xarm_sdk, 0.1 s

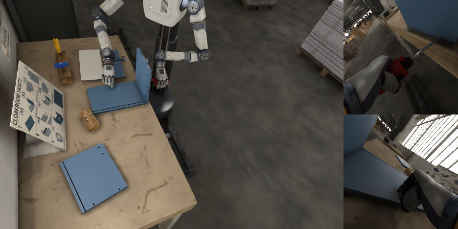R 631 -51 874, 39 26 -88, 73 50 47, 0, tips 21 44 80, 17 51 125, 6 44 74, -10 40 66, -22 39 60. L 386 178 810, 15 2 -99, -75 -65 -13, 2, tips 12 -36 122, 21 -59 123, 4 -47 121, -13 -54 122, -29 -61 109. Base. Camera 1463 598 1888, -63 -15 -76, -42 89 16
right.set_servo_cartesian([631.1, -50.9, 874.1, 152.0, 0.3, 124.5])
right.set_gripper_position(0)
right.move_thumb(21.1, 44.4, 80.4)
right.move_index(16.7, 50.9, 125.3)
right.move_middle(6.3, 43.6, 74.5)
right.move_ring(-9.7, 39.8, 66.1)
right.move_little(-22.1, 38.6, 59.9)
left.set_servo_cartesian([385.8, 178.1, 810.3, -172.6, -4.5, -49.4])
left.set_gripper_position(19)
left.move_thumb(12.0, -35.5, 121.8)
left.move_index(20.9, -58.6, 123.3)
left.move_middle(4.3, -46.8, 121.1)
left.move_ring(-12.6, -54.0, 121.8)
left.move_little(-29.3, -60.9, 108.7)
base.move(0.0, 0.0, 0.0)

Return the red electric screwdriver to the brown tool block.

right.set_servo_cartesian([627.9, -50.3, 850.5, 153.9, 0.1, 124.6])
right.move_thumb(21.6, 45.4, 81.1)
right.move_index(17.7, 45.0, 122.3)
right.move_middle(6.3, 43.5, 74.4)
right.move_ring(-9.8, 39.8, 66.0)
right.move_little(-22.0, 38.5, 60.4)
left.set_servo_cartesian([389.6, 177.6, 810.3, -172.9, -4.3, -49.3])
left.set_gripper_position(0)
left.move_thumb(14.7, -60.5, 111.8)
left.move_index(20.6, -46.9, 119.2)
left.move_middle(4.3, -46.6, 121.0)
left.move_ring(-12.6, -54.1, 121.7)
left.move_little(-28.8, -58.8, 108.4)
